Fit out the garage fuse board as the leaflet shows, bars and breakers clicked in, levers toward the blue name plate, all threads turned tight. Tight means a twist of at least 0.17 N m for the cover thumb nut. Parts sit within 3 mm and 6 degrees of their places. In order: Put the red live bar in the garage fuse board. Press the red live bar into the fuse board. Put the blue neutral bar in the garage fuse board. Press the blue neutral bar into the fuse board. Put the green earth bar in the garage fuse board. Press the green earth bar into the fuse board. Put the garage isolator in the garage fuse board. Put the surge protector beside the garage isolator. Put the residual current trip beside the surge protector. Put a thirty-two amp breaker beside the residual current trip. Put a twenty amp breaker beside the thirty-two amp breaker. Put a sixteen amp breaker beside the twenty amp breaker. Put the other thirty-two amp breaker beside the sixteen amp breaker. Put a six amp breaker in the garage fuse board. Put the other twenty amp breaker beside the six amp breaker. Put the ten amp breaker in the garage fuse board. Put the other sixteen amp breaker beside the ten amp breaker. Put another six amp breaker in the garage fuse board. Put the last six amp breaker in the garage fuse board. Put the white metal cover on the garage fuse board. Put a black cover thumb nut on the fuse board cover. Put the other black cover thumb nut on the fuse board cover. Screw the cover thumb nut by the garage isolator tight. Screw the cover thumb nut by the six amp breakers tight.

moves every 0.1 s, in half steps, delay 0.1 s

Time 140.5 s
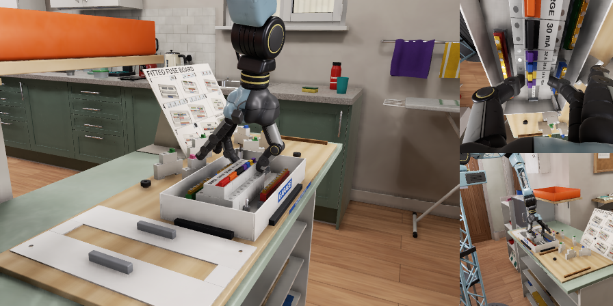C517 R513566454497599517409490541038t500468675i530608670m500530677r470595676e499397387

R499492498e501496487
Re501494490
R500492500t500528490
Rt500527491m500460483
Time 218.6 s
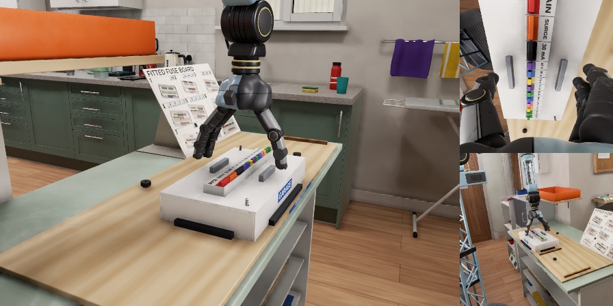C517 R510560448500600500408500540152t500410676i530608669m500589678r470607669e503379420

Ri500511491r500512491
Rr500507494
hold
R501500502t500502500m500498500
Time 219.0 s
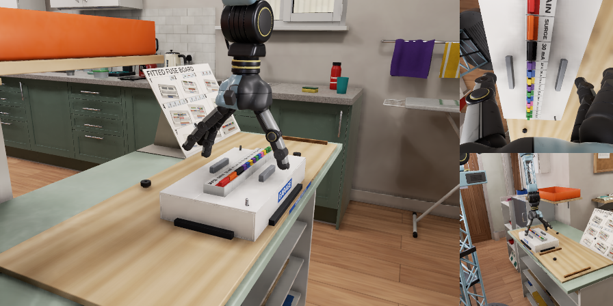C517 R510560448500600500408500540152t500407676i530624657m500591678r470623658e503379420

R503500505500504500500t500505500m500494500r500501499
R506500513500510500500t500508500m500491500
R513498525500520500500t500510500m500490500e506498529
R522498538500530500500t500511500m500490500e511496547
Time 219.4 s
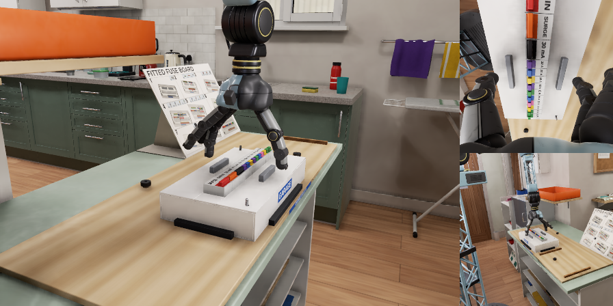C517 R511560450500600500410500544145t500414676i530624657m500582678r470624657e503378423

R531498554500544500500t500509500m500490500e517496569
R537498564502554499500t500507500m500490500e526494590
R544500578501564497500t500506500m500490500e537492612
R548498585500570500500t500506499m500489500e549490627
